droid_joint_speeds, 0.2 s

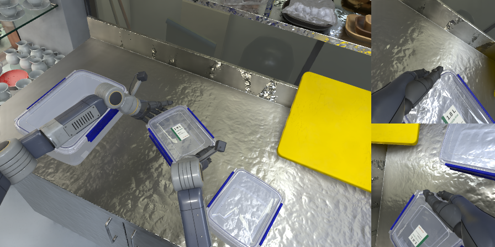R joints 9 50 -40 85 15 -82 153, 661 -39 149, 73 62 -30, 19 -59 -78, 31, tips 69 88 86, 31 129 110, 7 139 115, -21 132 110, -46 110 96. L joints 20 75 -62 44 80 -58 69, 732 75 125, 5 -86 -51, -78 -35 52, 13, tips 69 -88 87, 30 -114 118, 5 -118 126, -18 -109 121, -41 -93 104. Torso joints 551. Camera 172 -167 843, 62 20 -76, 40 -91 9

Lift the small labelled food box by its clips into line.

[-0.45, -0.31, 0.06, 0.45, -0.73, -0.58, 0.82, 0.83, 0.000, 0.000, 0.000, 0.000, 0.000, 0.000, -0.006, -0.003, 0.001, 0.000, 0.000, 0.000, 0.000, 0.000, 0.000, 0.15, -0.03, 0.04, 0.07, 0.24, -0.44, -0.59, 1.00, 0.000, 0.000, 0.000, 0.000, 0.005, 0.001, 0.000, 0.000, 0.000, -0.004, -0.005, -0.006, -0.001, -0.008, -0.001, 0.004]
